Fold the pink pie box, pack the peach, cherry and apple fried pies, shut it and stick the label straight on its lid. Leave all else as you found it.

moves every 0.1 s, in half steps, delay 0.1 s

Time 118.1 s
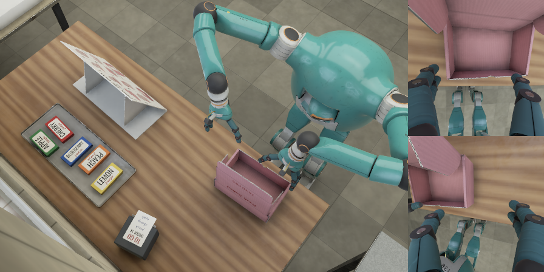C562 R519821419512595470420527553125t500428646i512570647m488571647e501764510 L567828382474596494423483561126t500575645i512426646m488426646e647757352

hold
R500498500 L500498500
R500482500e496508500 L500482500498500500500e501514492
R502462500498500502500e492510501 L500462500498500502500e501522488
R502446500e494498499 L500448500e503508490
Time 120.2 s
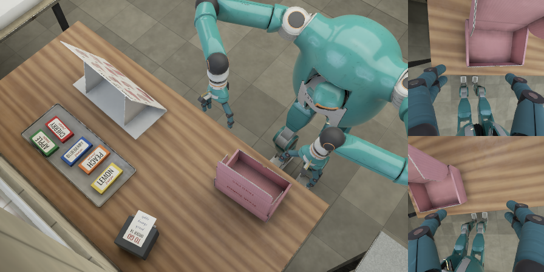C562 R513807432501597474437521575106t500438646i512562647m488561647e503761520 L584809376475597497424482562106t500562646i512439647m488439647e668759351

R459520588515558508500t500505500i500488500m500488500 L616488456505504495500t500495500i500512500m500511500
R459518590513558508500t500506500i500488500m500488500 L619486454507504493500t500494500i500512500m500511500
R459518590513558508500t500507500i500489500m500495500 L619486454507504493500t500493500i500512500m500512500
R459520590515558508500t500508500i500495500m500495500 L617486454507504495500t500492500i500512500m500512500
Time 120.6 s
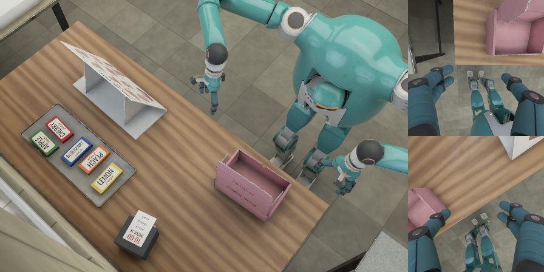C562 R503812451486598487475510596086t500445646i512548647m488546647e507757533 L609806367479598502425482564085t500556646i512453647m488453647e695756355

R462520582515552508500t500509500i500496500m500497500 L608488457505502495500t500491500i500512500m500512500
R475510551509532505500t500502500i500499500m500499500 L568492474t500491500i500505500m500505500
Rt500501500i500495500m500496500 L523498491t500491500i500505500m500505500
R498500500502502500500t500501500i500499500m500499500 L500500498500502498500t500491500m500504500
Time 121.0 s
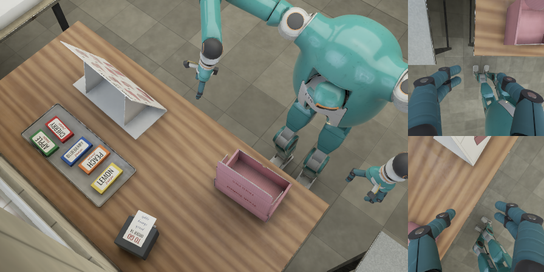C562 R495815467479598502510501599071t500453646i512542647m488542647e511755541 L631804359481598505425482564063t500546646i512466647m488465647e716751366

R500500498t500504500 Lt500489500
R500500500500500500500t500505500 Lt500497499i500504499m500504499
Rt500501500i500499500m500499500 Lt500497500i500501500m500501500
Rt500505500i500496500m500495500 Lt500497499i500502500m500502500
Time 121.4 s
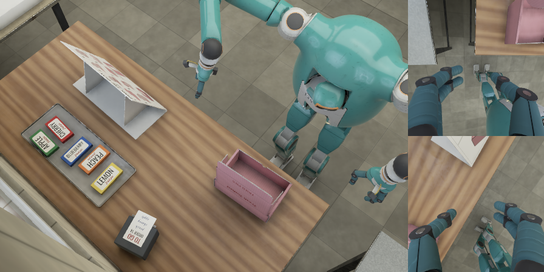C562 R495815467479598502511500599068t500456646i512540647m488541647e510755541 L631804359482598506426483565049t500535646i512469647m488469647e715752365

Rt500501500i500501500m500501500 Lt500492498i500504499m500504499
Rm500501500 Lt500498500i500501500m500501500 B500499501
Li500498500m500498500 B499497503
Ri500501500 Lt500502501 B498495506
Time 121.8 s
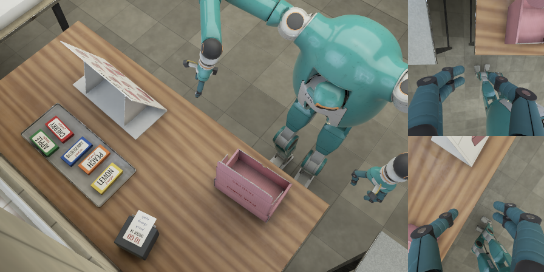C562 R495815467479598502511500599065t500458646i512540647m488540647e510755541 L631804359482598505426483565041t500530645i512472646m488472646e715752366

Rm500501500 B497493510
Li500499500 B496490514
B496487517
B495484520
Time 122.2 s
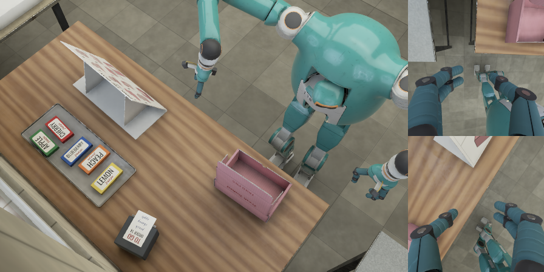C562 R494815466479598502508500600066t500458646i512541647m488541647e507755540 L633804362482598505424483563046t500532646i512469646m488469646e717752371

B494482524
B494480527
B493478529
B492475532
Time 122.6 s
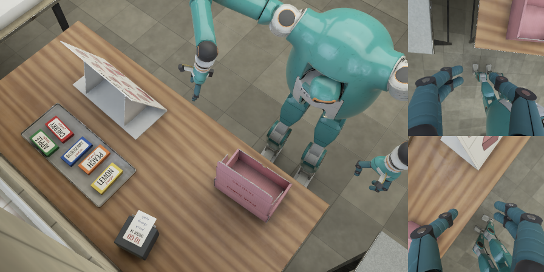C562 R491815463479598500501500600066t500458646i512541647m488541647e499755537 L637804369482598504420483557046t500532646i512469646m488469646e720752383

B492473535
R500500502 B491471538
B491470540
B490468542
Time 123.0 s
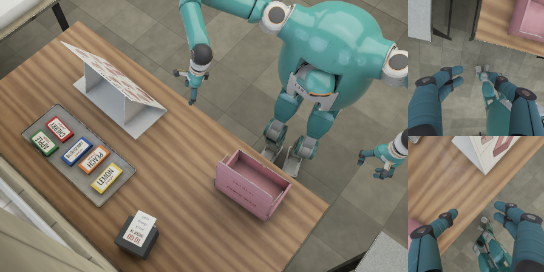C562 R486815458479598498491500600066t500458646i512541647m488541647e487755533 L641804380481598502414483548046t500532646i512469646m488469646e722752403

B490466545
B489465546
B489463547
B489462549
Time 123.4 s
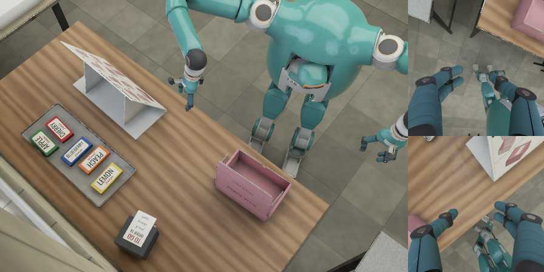C562 R482815451480598495478500597066t500458646i512541647m488541647e472755525 L646804394481598499409483536046t500532646i512469646m488469646e723752428

B489462550
B488461551
B488460552
B488459553
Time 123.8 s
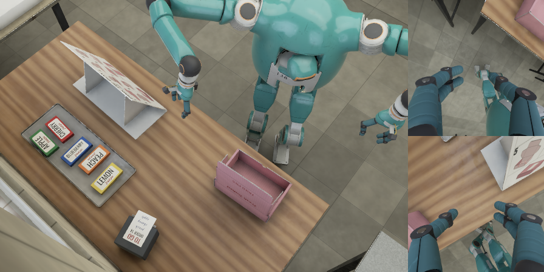C562 R477815443481598493463500593066t500458646i512541647m488541647e457755515 L648804411481598496404483522046t500532646i512469646m488469646e720752456

B488459554
B488460553
B489460553
B489460552
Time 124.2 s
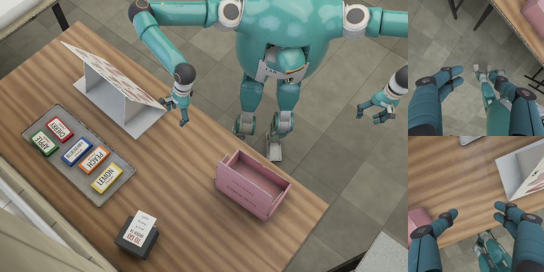C562 R474815432482598489447500585066t500458646i512541647m488541647e439755497 L648804431482598493402483505046t500532646i512469646m488469646e708752492

B488460552
B488461551
B488461550
B489462550
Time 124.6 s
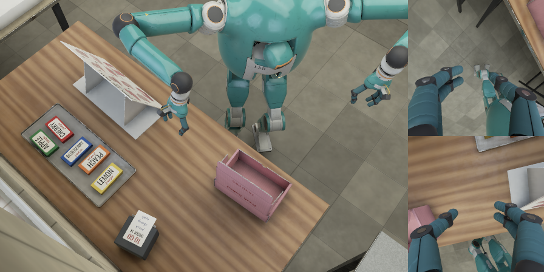C562 R473815423484598487436500577066t500458646i512541647m488541647e431755485 L645804447484598491402483491046t500532646i512469646m488469646e699752512

B489463548
B490465545
B490467543
B490468542
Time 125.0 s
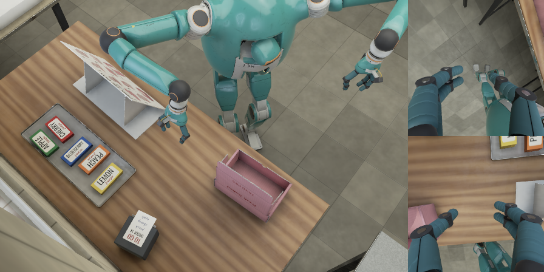C562 R473815414486598485425500567066t500458646i512541647m488541647e422755469 L640804462485598488404483477046t500532646i512469646m488469646e683752535

B491470540
B491472537
B492474535
B492476532
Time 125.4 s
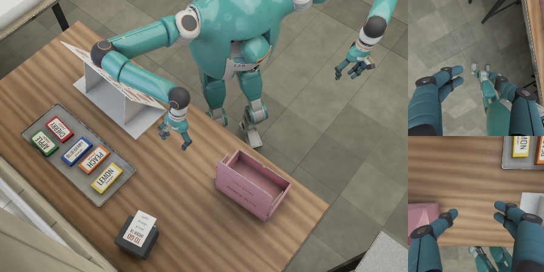C562 R474815407488598483418500557066t500458646i512541647m488541647e417755455 L634804474487598487408483465046t500532646i512469646m488469646e668751552

B493478529
B494480526
B495482523
B495485519
